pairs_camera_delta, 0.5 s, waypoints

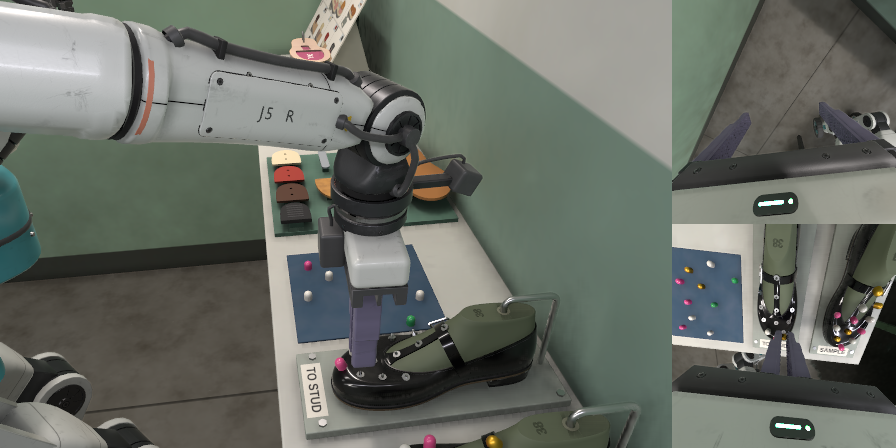R 28 129 592, -1 82 57, 11 57 -82, 10. L -620 -379 1287, 0 84 55, 77 35 -54, 128. Camera 522, 0 -84 -55

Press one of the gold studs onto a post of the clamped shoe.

R: position x=+0 y=+20 z=+14 rotation rx=+0.0 ry=-0.1 rz=+0.0 grip=-10 | L: position x=+0 y=+0 z=+0
